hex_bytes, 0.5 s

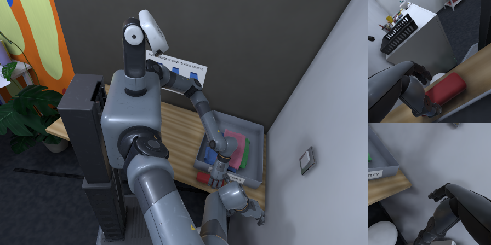R 344 772 314, 0 100 0, 100 0 3, 96, tips 17 -13 122, 29 102 125, 6 107 125, -18 107 121. L 276 898 545, 7 98 18, 26 -19 95, 62, tips 17 -7 124, 27 -86 125, 6 -86 125, -16 -87 121. Base. Camera 954, 9 69 72, 99 -14 0

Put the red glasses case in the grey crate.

8008008008008008000008008008008008008008008008008008008007F98008A080080080059D800800800800800800800800800800800800800800800
